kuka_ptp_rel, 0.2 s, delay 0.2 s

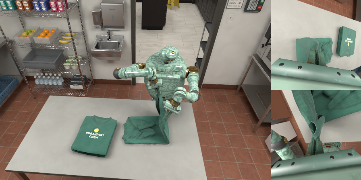R joints 126 31 -78 103 -92 104 46, 444 -41 284, 0 38 -93, 0 -93 -38, 4. L joints 99 3 -39 61 100 -124 -98, 672 19 257, 35 -37 -86, -15 -93 34, 6. Torso joints 225. Base. Camera 1570 -58 1297, -74 -11 -66, -15 99 0

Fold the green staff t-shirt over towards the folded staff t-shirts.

R: PTP_REL {A1 -0.02, A2 -2.29, A3 0.07, A4 -1.08, A5 -0.27, A6 -0.64, A7 1.39}
R: GRIP(2.2)
L: PTP_REL {A1 -0.53, A2 1.92, A3 0.27, A4 1.75, A5 1.60, A6 -1.15, A7 0.44}
L: GRIP(4.7)
SET_base({forward 2.0, left -14.4, turn_left 0.01})
